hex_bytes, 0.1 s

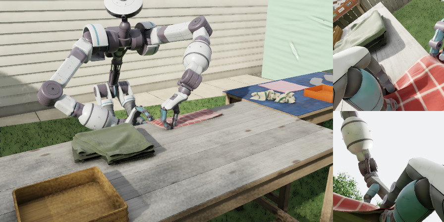R -94 571 1508, 76 5 -65, 4 -100 -4, 0, tips 20 35 153, 30 51 151, 7 55 152. L 9 562 1402, 0 100 0, 83 0 55, 15, tips 21 -38 154, 30 -73 155, 5 -74 154. Base. Camera 1383, -1 33 94, 100 2 0

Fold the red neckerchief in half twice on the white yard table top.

800800800800800800FFF8008008008008008008008008008018107FF800800800F668007EF800800815802800813800800800800
